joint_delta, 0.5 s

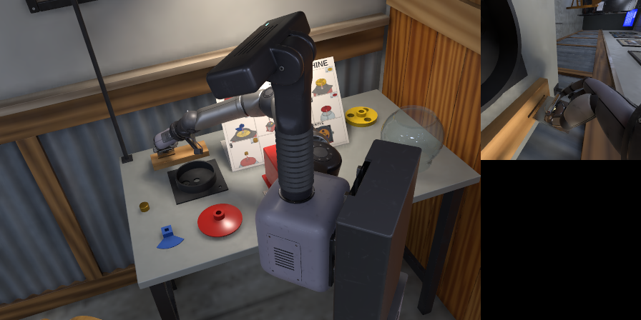R joints 101 52 55 70 -97 -17 -27, 678 -338 833, 46 -46 -76, 71 71 0, 25, tips 13 15 104, 13 67 105, 5 38 53, -9 36 47. Torso joints 684. Base. Camera -208 586 1715, 43 -66 -61, -88 -46 -11

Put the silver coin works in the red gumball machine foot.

R650654483702481403459485t502528492i503471492m500500500r500500500 B500500500
